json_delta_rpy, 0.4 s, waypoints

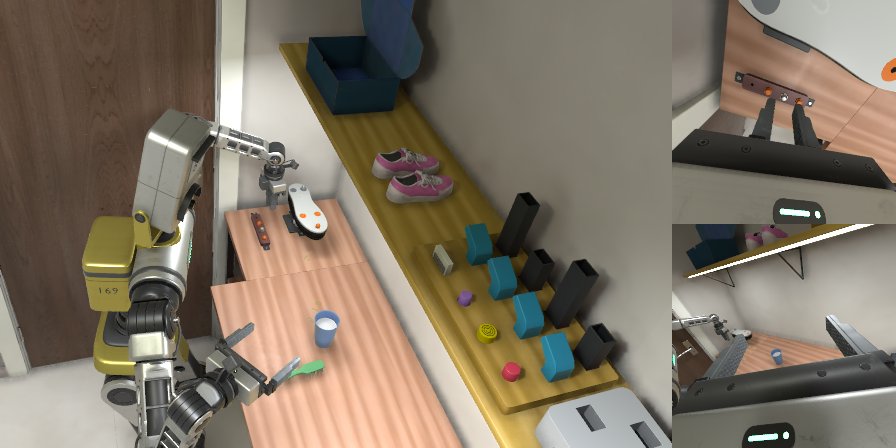R 300 -360 1300, 68 73 -7, 73 -68 2, 110. L 332 536 902, 0 0 -100, 38 -93 0, 25. Base. Camera 226 -1117 2315, 15 73 -66, 99 -8 14

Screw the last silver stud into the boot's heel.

{"right": {"position": {"x": 0.1, "y": 0.0, "z": 0.0}}, "left": {"position": {"x": -20.2, "y": -14.3, "z": -45.6}, "rotation": {"roll": 0.0, "pitch": -0.1, "yaw": 44.1}}}
